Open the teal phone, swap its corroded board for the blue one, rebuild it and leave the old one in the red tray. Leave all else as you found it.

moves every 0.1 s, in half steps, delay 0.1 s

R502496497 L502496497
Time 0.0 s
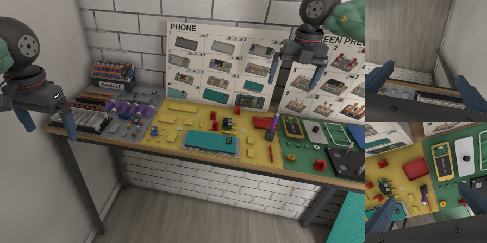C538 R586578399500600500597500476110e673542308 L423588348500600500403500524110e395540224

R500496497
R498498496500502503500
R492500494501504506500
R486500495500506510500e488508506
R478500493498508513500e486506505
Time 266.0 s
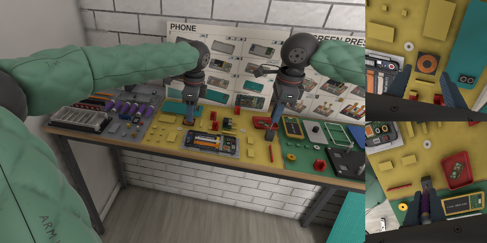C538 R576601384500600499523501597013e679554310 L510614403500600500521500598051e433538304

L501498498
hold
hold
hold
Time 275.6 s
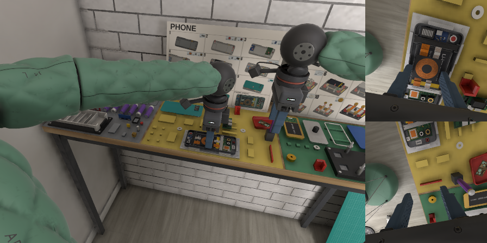C538 R565591365501600500522500598050e678548308 L524617376500600500521500598049e427537297

L497496498
hold
L501496498500500500496
L501496498
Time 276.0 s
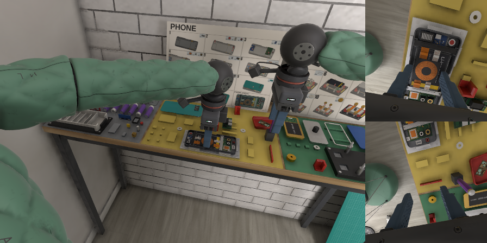C538 R565591365501600500522500598050e678548308 L523616376500600500521500598049e427537297

hold
hold
hold
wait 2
L501496498500500500496
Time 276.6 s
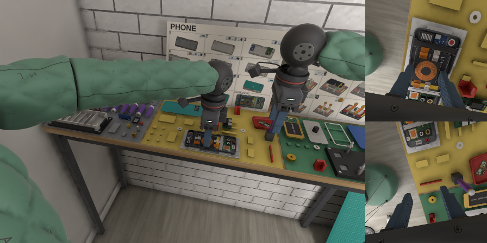C538 R565591365501600500522500598050e678548308 L523616376500600500521500598045e427537297

hold
L502496497502500501496
hold
L501496498500500500496
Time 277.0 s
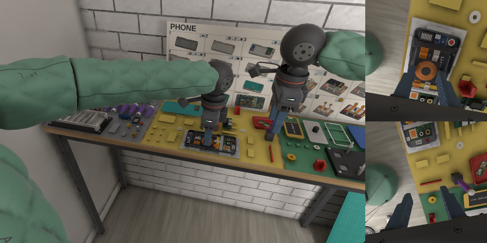C538 R565591365501600500522500598050e678548308 L523616376500600500521500598037e427537297

hold
L500496497500500500496
hold
L502496497500500500496
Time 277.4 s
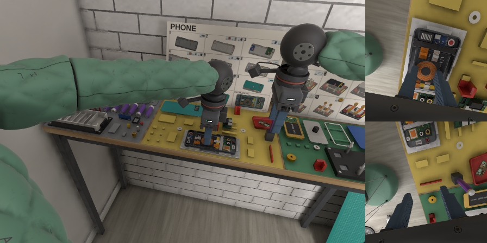C538 R565591365501600500522500598050e678548308 L523616376500600500521500598029e427537297

hold
L501498498500500500496
hold
L500496497500500500496
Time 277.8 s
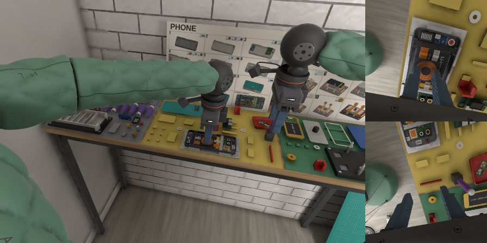C538 R565591365501600500522500598050e678548308 L523616376500600500521500598021e427537297

hold
L502496497
L502498497
L501504498
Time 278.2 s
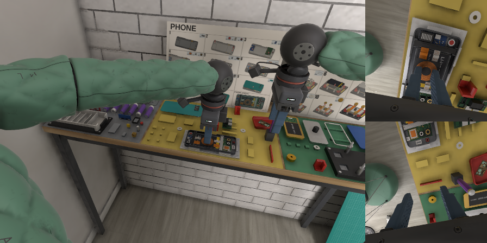C538 R565591365501600500522500598050e678548308 L523616376500600500521500598017e427537297

L501506498
L501506498
L502506497
L502510497
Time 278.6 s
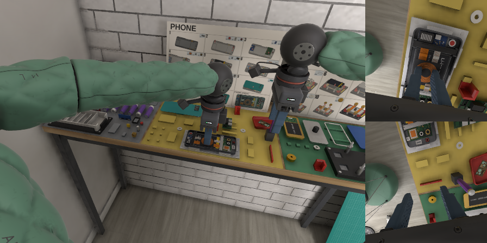C538 R565591365501600500522500598050e678548308 L523618376500600500521500598017e427537297

L502512497
L501514498500500500500
L501514498
hold
hold
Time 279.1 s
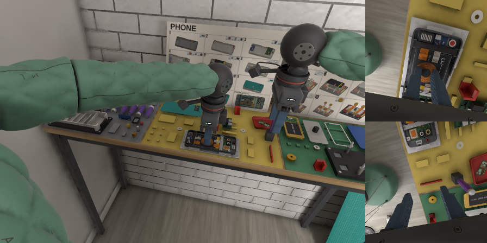C538 R565591365501600500522500598050e678548308 L523618376500600500521500598017e427537297

L502502497
L501490498
L499472504e504502505
L492458517500500500540
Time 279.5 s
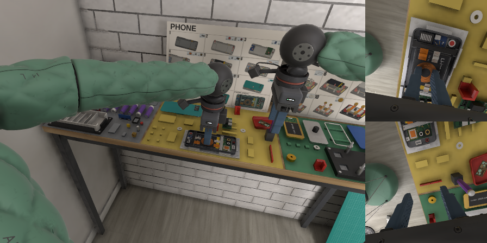C538 R565592365501600499522501598050e678548308 L523616377500600500521500598017e427537297

L479464547500500500540
L468478579502500501540
L460492595500500500540
L455496602500500500540
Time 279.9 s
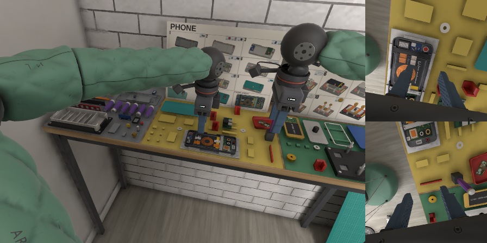C538 R565591365501600500522500598050e678548308 L516611392500600499521501598064e431536301

L457496600502500501527
L457494600e543516550
L458496599
L461500591
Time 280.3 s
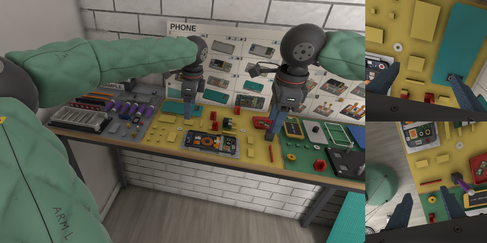C538 R565591365501600500522500598050e678548308 L508611412500600499521501598091e436537307

L471508568
L483516540
L492512517
L498500503
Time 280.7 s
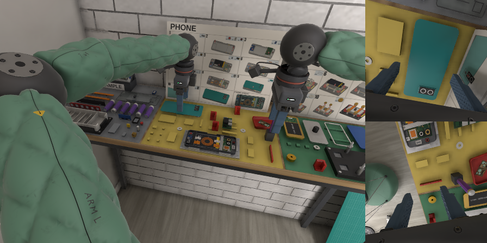C538 R565591365501600499522500598050e678547308 L503614425500600499521501598091e443539313

hold
hold
L502508497
L502518497
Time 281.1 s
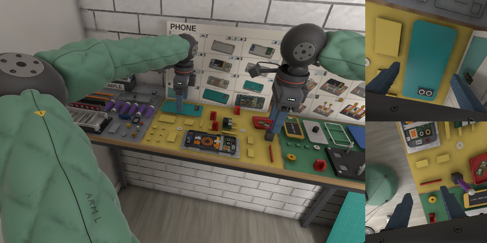C538 R565591365501600500522500598050e678547308 L502615425500600500521500598091e443539314

L500522497
L500518497e516506515
L500512497e522496514
L502504497e522494514
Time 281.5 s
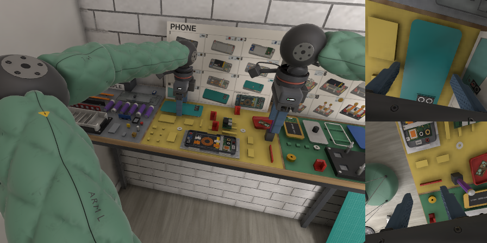C538 R565591365501600499522500598050e678548308 L502620425500600500521500598091e443540314

Le518502513
hold
hold
hold
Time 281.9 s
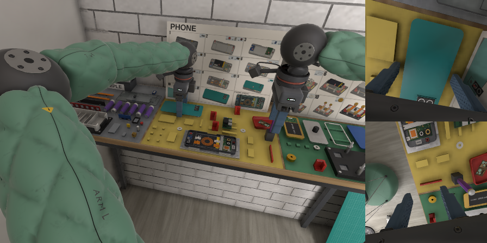C538 R565591365501600500522500598050e678548308 L502621425500600500521500598091e444538314

L501494498500500500473
hold
L502496497
hold
hold
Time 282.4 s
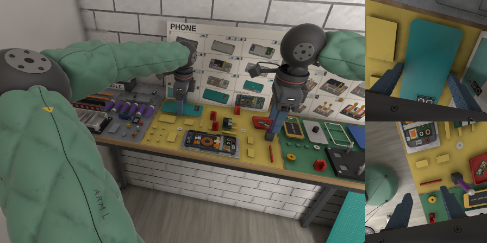C538 R565591365501600500522500598050e678548308 L502620425500600500521500598076e445538314

hold
L501488496
L503474492
L511462476
L525458451
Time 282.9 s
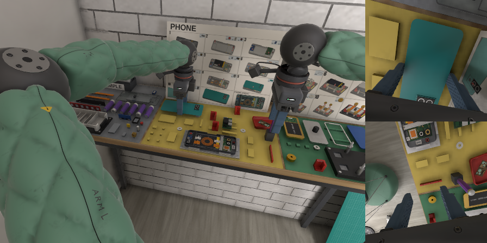C538 R565591365501600499522500598050e678548308 L503618424500600500521500598076e444537313

L535466431
L541480416
L543492410
L545496411
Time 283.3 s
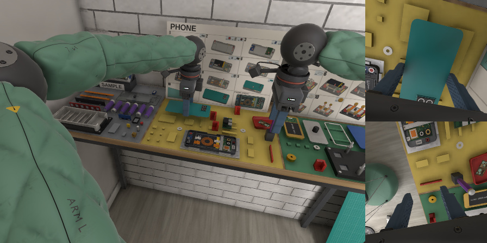C538 R565591365500600500522500598050e678548308 L509612411500600501521500598076e439533307

L545498411
L545498411
L542496411
L541496416
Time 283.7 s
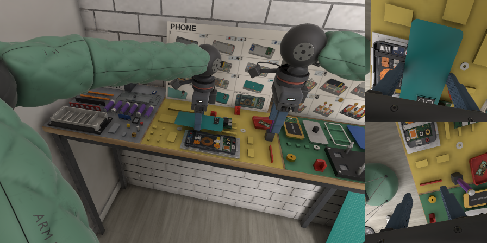C538 R565591365501600499522500598050e678548308 L518612392500600501521500598076e434530300

L537502428
L526508449
L513510472
L506504489
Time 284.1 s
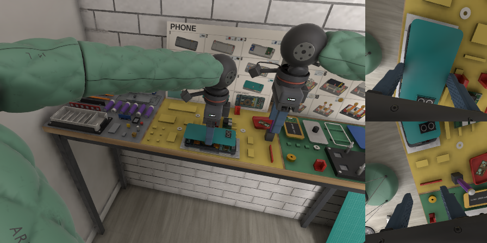C538 R565591365500600500522500598050e678548308 L525613378500600500521500598076e431529297

hold
hold
L502502497e502516514
L502510497e504516515
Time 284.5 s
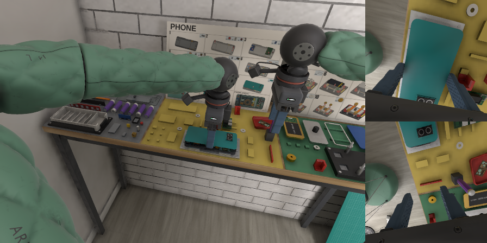C538 R565591365501600499522500598050e678548308 L526615377500600500521500598076e431529297

L501510498
L501504498
L501502498
L500502497
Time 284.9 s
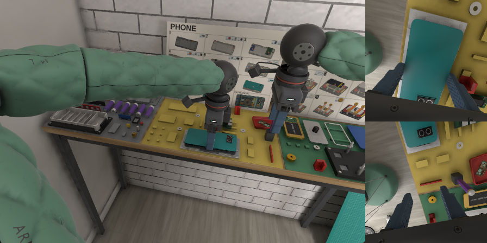C538 R565591365501600499522500598050e678548308 L526617376500600500521500598076e431531298

L500502497
L502504497
L502506497
L501512498
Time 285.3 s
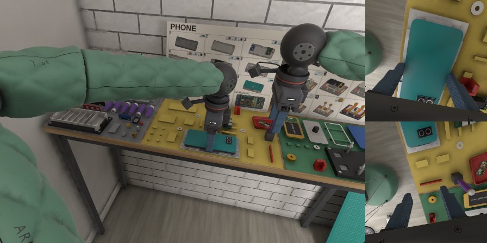C538 R565591365501600500522500598050e678548308 L526618376500600499521501598076e431531298

L501516498
L501520498
L501524498
L502524497
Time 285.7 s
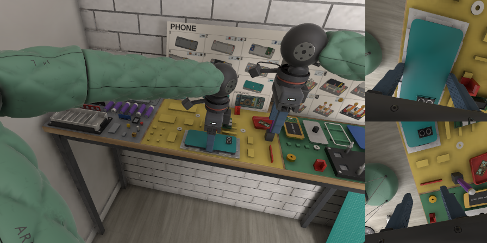C538 R565591365501600500522500598050e678548308 L526618376500600500521500598076e431531298

hold
hold
L500508497
L500496497498500499514
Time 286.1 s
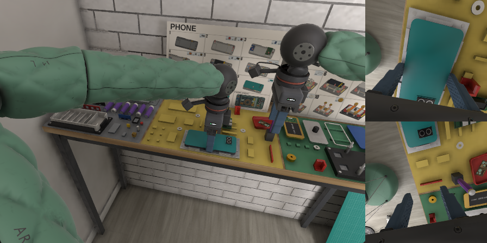C538 R565591365501600500522500598050e677548309 L526619376500600501521499598076e431531298

L501494496
hold
hold
L502490497
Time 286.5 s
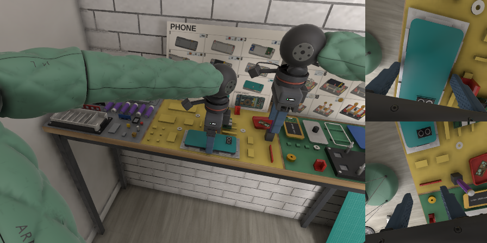C538 R565591365501600499522500598050e678548308 L526619377500600500521500598090e431531298

L501476498
L497458498
L480432497
L461416498
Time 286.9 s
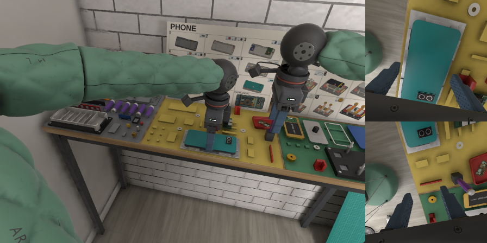C538 R565591365500600499522500598050e678548308 L525612376500600500521500598090e429529295

L447410500
L444418501
L453436499e484506485
L470456497e492506494
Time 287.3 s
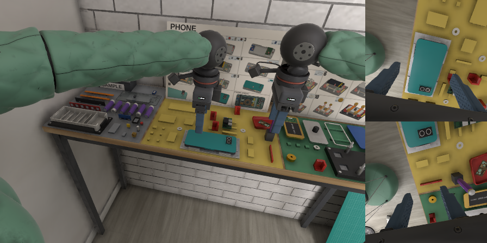C538 R565591365501600500522500598050e678548308 L515597377501600500521500598090e424529288

L486476499e500504503
hold
hold
hold
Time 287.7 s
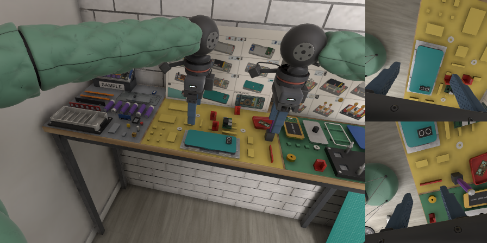C538 R565591365501600499522500598050e678548308 L511591377501600500521500598090e422529286

hold
hold
hold
hold
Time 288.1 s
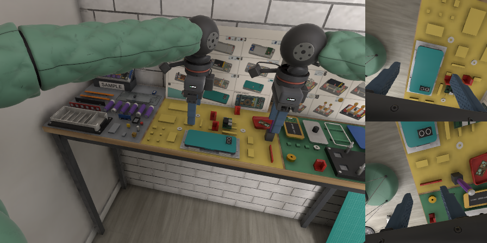C538 R565591365501600500522500598050e678548308 L511591377500600500521500598090e422529286

hold
hold
hold
hold
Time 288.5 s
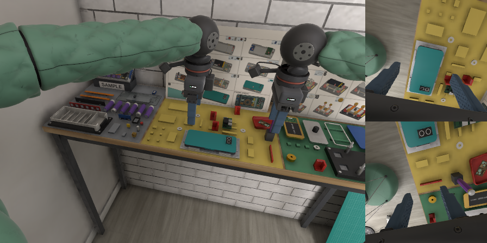C538 R565591365501600500522500598050e678548308 L511591377500600500521500598090e422529286

done
